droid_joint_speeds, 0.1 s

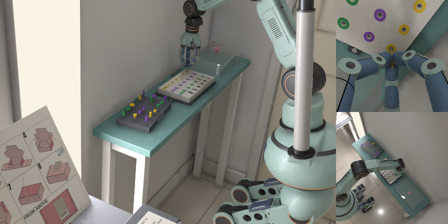R joints 17 24 91 4 54 -21, 489 -151 70, 1 0 -100, 100 2 1, 1, tips 0 -8 146, 7 4 146, -8 4 146. Torso joints 157. Base. Camera -288 1576 872, 39 -78 -49, -87 -48 9

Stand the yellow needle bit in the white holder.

[0.00, 0.03, 0.04, 0.00, -0.07, -0.01, 1.00, 0.000, -0.012, 0.012, 0.013, 0.013, 0.012, -0.014, 0.012, 0.013, 0.000, 0.000, 0.000, 0.00]
